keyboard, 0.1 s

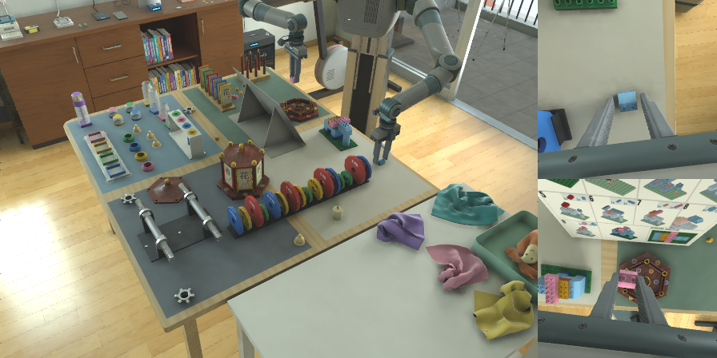R 119 999 1946, 0 100 0, -46 0 89, 31. L 491 1219 1608, 0 100 1, 83 0 55, 48. Base. Camera 2024, 0 64 77, 100 0 0

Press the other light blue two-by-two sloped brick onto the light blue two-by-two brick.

R> x31 L> x40
